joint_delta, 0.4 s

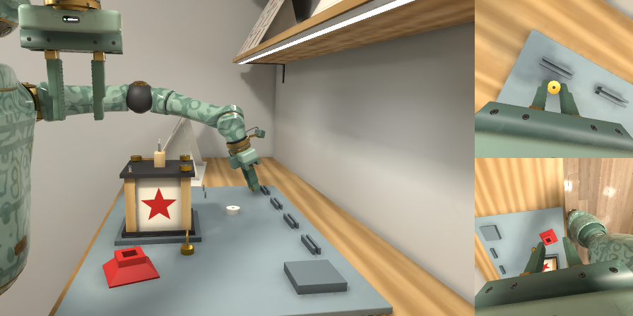R joints 138 65 -88 117 -119 150 82, 363 -301 291, 0 0 -100, -99 -11 0, 35. L joints 106 26 -112 59 -112 72 -149, 709 260 38, 36 9 -93, 25 -97 0, 23. Torso joints 274. Base. Camera 487 -805 322, 16 97 -18, 99 -16 2

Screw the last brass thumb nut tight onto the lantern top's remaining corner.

L609534488671477585582477 B500500500
